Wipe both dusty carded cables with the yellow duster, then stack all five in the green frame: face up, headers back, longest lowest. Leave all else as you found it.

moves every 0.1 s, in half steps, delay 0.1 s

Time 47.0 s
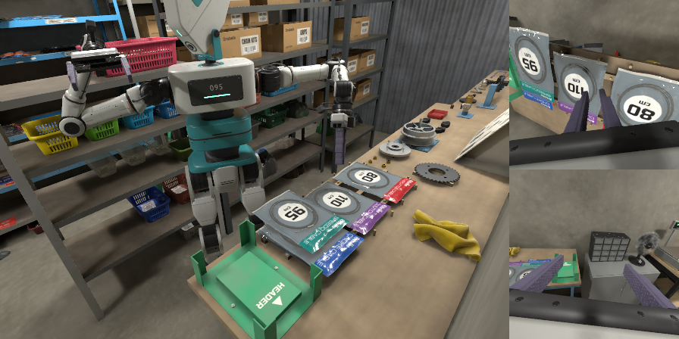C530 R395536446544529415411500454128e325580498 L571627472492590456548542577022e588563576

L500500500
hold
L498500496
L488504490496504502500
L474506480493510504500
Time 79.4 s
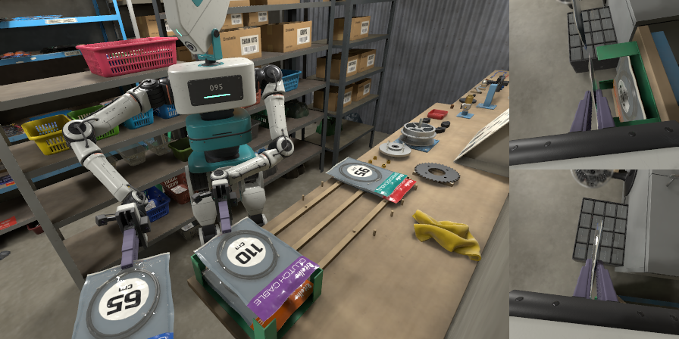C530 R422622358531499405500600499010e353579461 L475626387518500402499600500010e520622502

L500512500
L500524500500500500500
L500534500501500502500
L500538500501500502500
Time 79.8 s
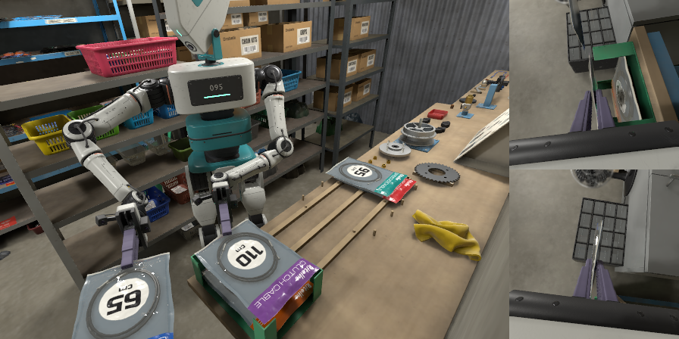C530 R422622358531499405500600499010e353579461 L475629387518501402499600501010e519622503

L500538500503500501500
L501538502503500501500e494500501
L501534502504500503510e495500498
L500520500501500502506
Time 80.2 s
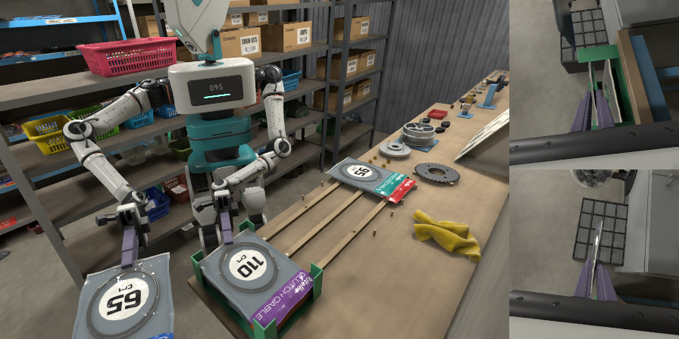C530 R422622358531499405500600499010e353579461 L475638387518503402498600503010e517623504

hold
hold
hold
hold
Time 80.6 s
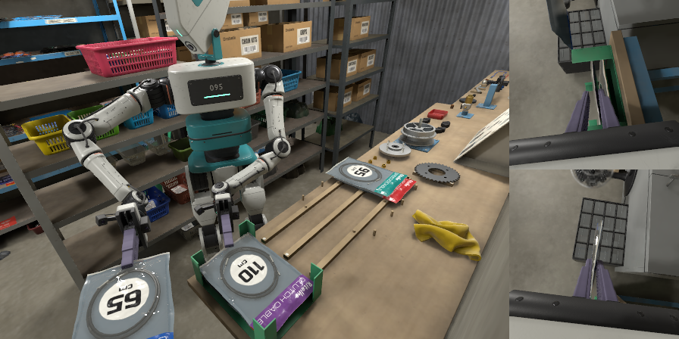C530 R422622358531499405500600499010e353579461 L475640387518504402497600503016e517623504

hold
hold
L500500500
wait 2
L494500532
L490500566
L490500584e527528542
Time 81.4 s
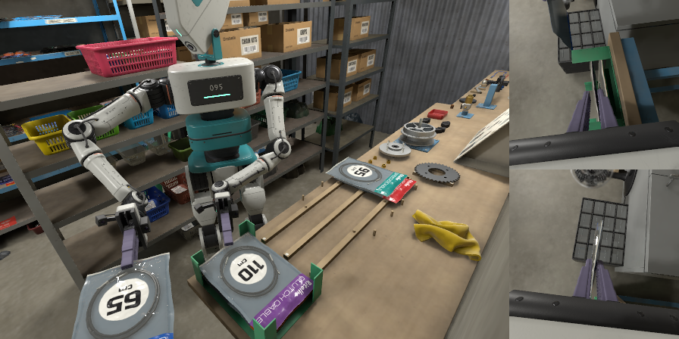C530 R422622358531499405500600499010e353579461 L474641392517504402497600503016e518625505

L493502587500500500506e532524544
L518506586500504500500e554522551
L542510584497508499500e578518559
L561514579497510499500e595506561
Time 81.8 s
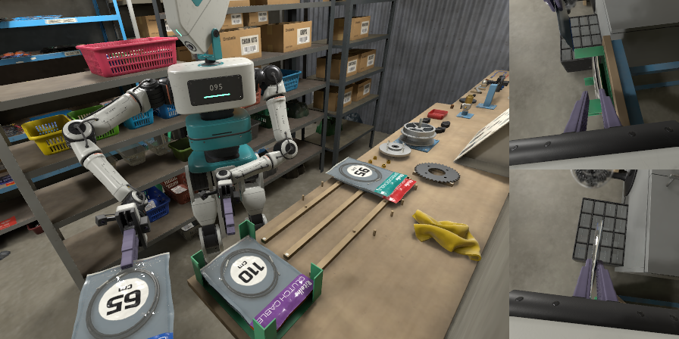C530 R422622358531499405500600499010e353579461 L475642411515504401497600504022e526630516

L570516574497512499500e600494563
L573514570497512499500e600482563
L574516572497512499500e597472564
L574516572496512497500e592462565
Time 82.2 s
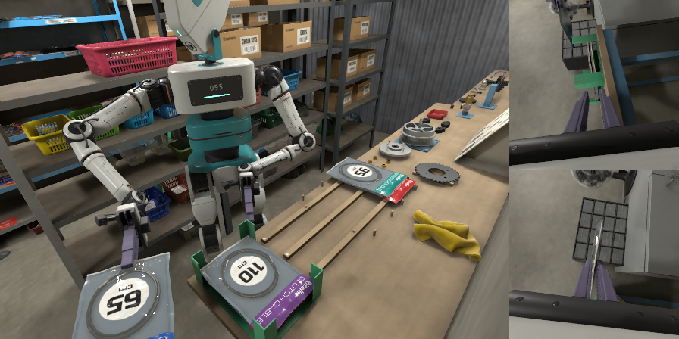C530 R422622358531499405500600499010e353579461 L490645427506503400498600503022e547629530

L574516572497512499500e587454563
L573514570497512499500
L574514572497510499500
L574510572497508499500
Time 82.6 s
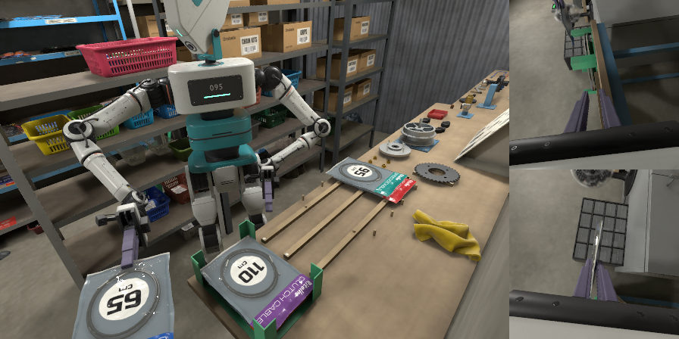C530 R422622358531499405500600499010e353579461 L506648443497502400499600502022e566620544

L574508572497506499500
L575508574499504498500
L575506574
L575502574e532440535
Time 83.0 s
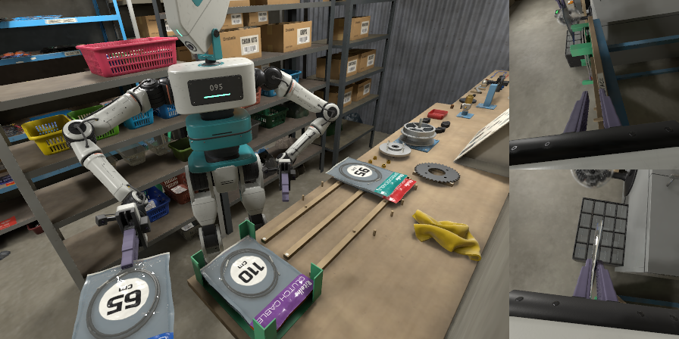C530 R422622358531499405500600499010e353579461 L522650460492502400500600502022e578606557

L575500574497498499500
L576498573497496499500
L576498573497494499500
L577496575497490499500
